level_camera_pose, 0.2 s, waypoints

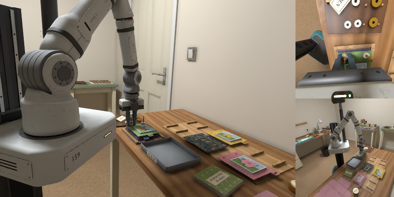R -67 321 876, 0 100 1, 88 0 48, 19. Base. Camera 363, 1 22 98, 100 -4 0
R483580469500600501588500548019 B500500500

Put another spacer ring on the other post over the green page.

R483580469500600501588500548059
